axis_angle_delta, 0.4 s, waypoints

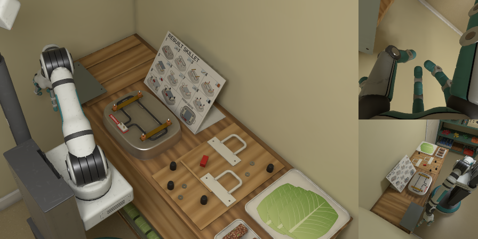R 214 696 82, -14 36 -92, -92 31 26, 24, tips 0 -20 146, 112 -36 130, 12 16 147, -12 16 147, -112 -36 130. Base. Camera -269 -794 1556, 44 49 -75, 77 -64 4

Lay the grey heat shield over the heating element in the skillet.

position: 3.7 0.5 -2.7; rotation: -0.61 -0.70 0.37 25.7; thumb: 0.0 -0.1 0.0; index: 0.2 -0.1 -0.2; middle: 0.0 0.0 0.0; ring: 0.1 0.0 0.0; little: -0.2 -0.1 -0.2
base: 0.0 0.0 0.0
